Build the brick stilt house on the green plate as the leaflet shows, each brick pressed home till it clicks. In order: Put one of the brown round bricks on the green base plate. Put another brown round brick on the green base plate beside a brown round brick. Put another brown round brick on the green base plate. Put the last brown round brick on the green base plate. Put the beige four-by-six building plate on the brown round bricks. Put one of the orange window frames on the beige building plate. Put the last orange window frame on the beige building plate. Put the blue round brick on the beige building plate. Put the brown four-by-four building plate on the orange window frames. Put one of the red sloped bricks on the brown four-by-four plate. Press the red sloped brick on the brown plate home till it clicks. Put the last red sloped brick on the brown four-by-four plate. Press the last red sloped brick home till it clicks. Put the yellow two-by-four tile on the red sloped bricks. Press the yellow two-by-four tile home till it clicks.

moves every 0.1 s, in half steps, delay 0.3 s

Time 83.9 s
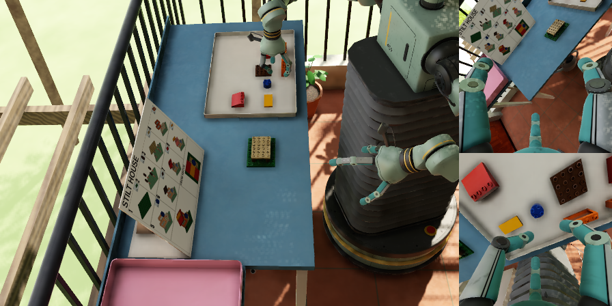C549 R515807620499600498590501543062t500488647i545526647m455526647e545761680 L560763458432564536549502587142t500582647i571459647m429459647e656768431

R518518575502552498500
R512532548500532500500
R507538525500516500500
R503532510
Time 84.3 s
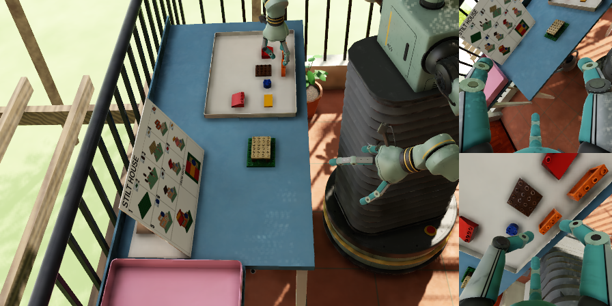C549 R519807639500600500600500498062t500488647i545526647m455526647e561757695 L560763458432564536549502587142t500582647i571459647m429459647e656768431

R502522502
R502512500
hold
R502502500
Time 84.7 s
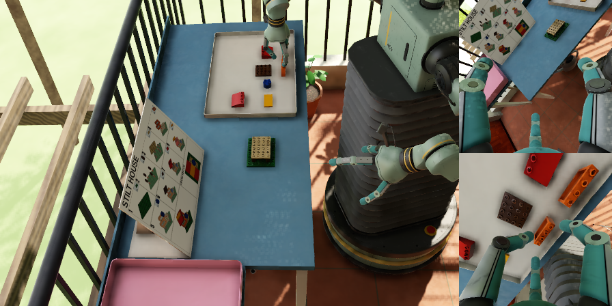C549 R520813642500600499600500491062t500488647i545526647m455526647e564757697 L560763458432564536549502587142t500582647i571459647m429459647e656767431

hold
hold
hold
hold
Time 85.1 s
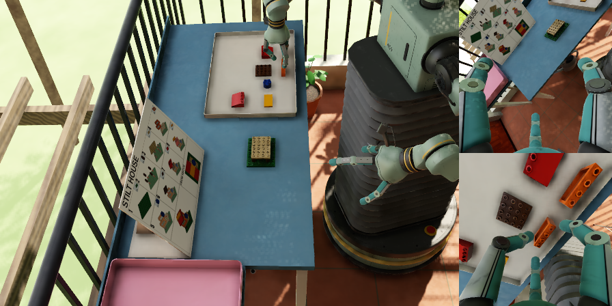C549 R520814642500600500600500491062t500488647i545526647m455526647e565758696 L560763458432564536549502587142t500582647i571459647m429459647e656767431

hold
R502498498
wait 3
R502508498
R502518498
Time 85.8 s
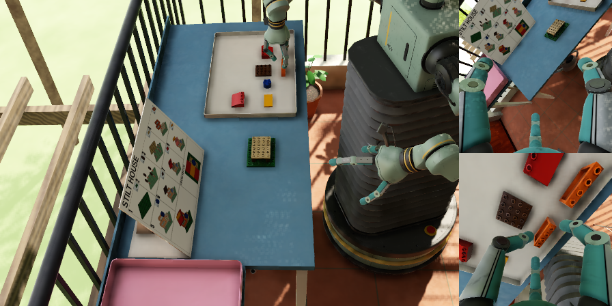C549 R520814642500600500600500491062t500488647i545526647m455526647e564758696 L560763458432564536549502587142t500582647i571459647m429459647e656767431

R504526499
R502530500
R502530500
R502530500
R502528500
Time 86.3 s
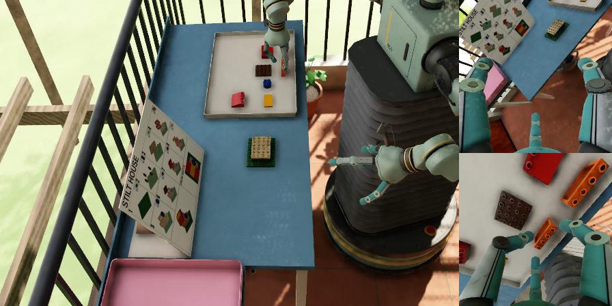C549 R520817641500600500600500491062t500488647i545526647m455526647e564760696 L560763458432564536549502587142t500582647i571459647m429459647e656767431

R502526500
R502518502
hold
hold
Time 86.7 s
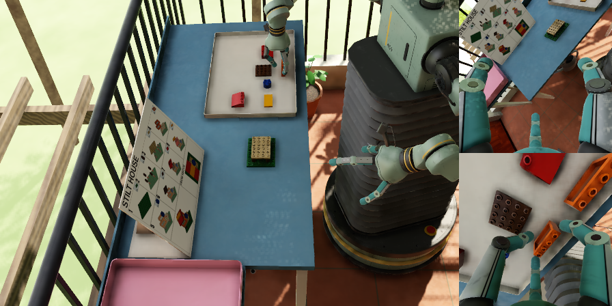C549 R520822641500600500600500491062t500488647i545526647m455526647e565762696 L560763458432564536549502587142t500582647i571459647m429459647e656767431

hold
Ri492495500m509495500
Ri484491500m516491500
hold
Ri489494500m511494500
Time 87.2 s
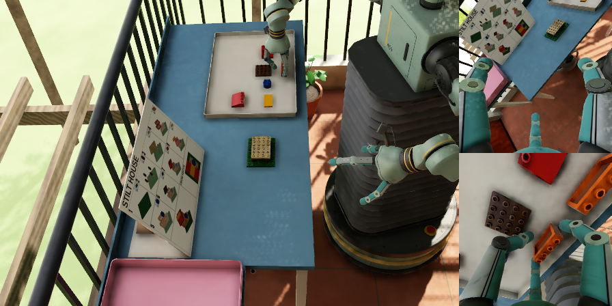C549 R520825642500600500600500491062t500488647i545526647m455526647e565763695 L560763458432564536549502587142t500582647i571459647m429459647e656767431

Ri483493498m517493498
hold
R500500500i483495497
Ri483498497m517497497
